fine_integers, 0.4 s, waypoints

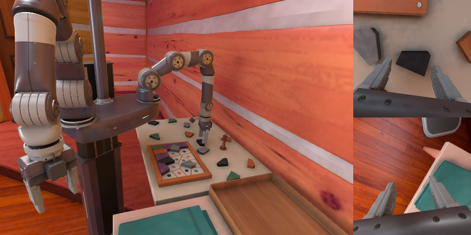R 307 -381 252, -1 0 -100, 1 100 0, 65. L 253 478 43, 0 -1 -100, -71 70 -1, 78. Base. Camera 731 -504 614, -53 76 -38, 80 59 5
30731,-38097,25157,-138,-31328,-17,6500,25323,47764,4276,12157,-28952,96,7809,0,0,0

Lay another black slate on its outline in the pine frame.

30720,-38133,25144,-137,-31320,-40,6500,25330,47755,2091,12181,-28978,50,7809,-16,2,-2
